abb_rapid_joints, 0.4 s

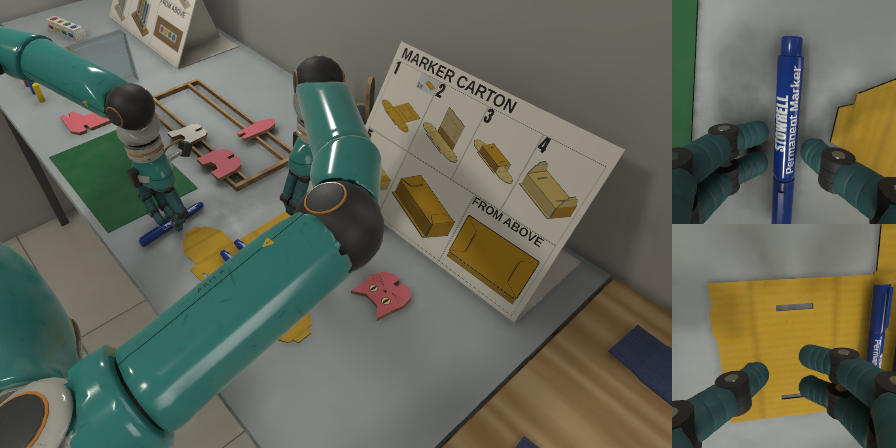R joints 133 38 -89 68 -68 90 57, 573 -14 81, -12 0 -99, -99 -2 12, 19, tips 0 -19 146, 12 18 147, -12 17 147. L joints 111 84 -76 132 -85 78 -11, 409 198 18, 0 -7 -100, 10 -99 7, 21, tips 0 20 145, 12 -18 146, -12 -18 146. Torso joints 305. Base. Camera 158 -535 712, 47 52 -71, 74 -68 -1
T_ROB_R: MoveAbsJ [133.1,37.7,-88.6,67.9,-68.3,90.5,56.8], vmax, fine, tool0;
T_ROB_R: g_MoveTo 19.3;
T_ROB_R: Set_thumb [0.0,-18.8,145.9];
T_ROB_R: Set_index [11.5,17.9,146.5];
T_ROB_R: Set_middle [-11.5,17.3,146.7];
T_ROB_L: MoveAbsJ [111.0,84.3,-75.5,132.0,-84.6,78.4,-10.8], vmax, fine, tool0;
T_ROB_L: g_MoveTo 20.7;
T_ROB_L: Set_thumb [0.0,19.7,145.1];
T_ROB_L: Set_index [11.5,-18.0,146.4];
T_ROB_L: Set_middle [-11.5,-18.0,146.5];
Set_torso [304.8];
Set_base [0.0,0.0,0.0];

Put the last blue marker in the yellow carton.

T_ROB_R: g_MoveTo 19.5;
T_ROB_R: Set_thumb [0.0,-18.5,145.8];
T_ROB_R: Set_index [11.5,17.6,146.4];
T_ROB_R: Set_middle [-11.5,17.1,146.6];
T_ROB_L: MoveAbsJ [110.8,84.3,-75.6,132.0,-84.6,78.1,-10.9], vmax, fine, tool0;
T_ROB_L: g_MoveTo 8.5;
T_ROB_L: Set_thumb [0.0,13.5,145.1];
T_ROB_L: Set_index [11.5,-10.5,146.4];
T_ROB_L: Set_middle [-11.5,-10.5,146.5];
